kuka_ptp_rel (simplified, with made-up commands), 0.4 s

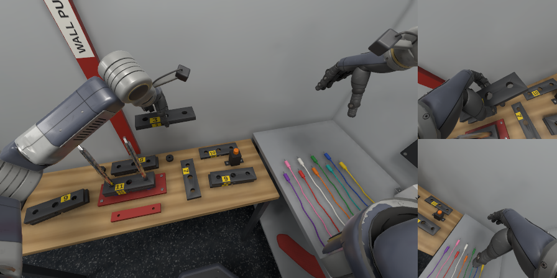R joints 84 87 -46 98 86 -98 11, 419 -420 1147, 0 0 -100, 100 0 0, 96, tips 15 -12 123, 21 106 124, 4 106 125, -13 107 122, -28 104 102. L joints 19 82 -65 93 47 -94 69, 552 23 1055, 4 -16 -99, -100 -8 -3, 48, tips 15 -16 124, 23 -79 125, 6 -79 125, -10 -42 56, -22 -42 51. Torso joints 556. Base. Head -12 48. Camera 112 -19 1416, 65 -14 -74, -22 -98 0

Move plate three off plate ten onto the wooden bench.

R: PTP_REL {A1 0.06, A2 -0.19, A3 -0.11, A4 0.07, A5 -0.11, A6 0.10, A7 -0.09}
L: PTP_REL {A1 14.47, A2 -2.07, A3 3.98, A4 4.38, A5 4.21, A6 1.08, A7 -10.04}
L: GRIP(33.2)
SET_torso({t1 1.1})
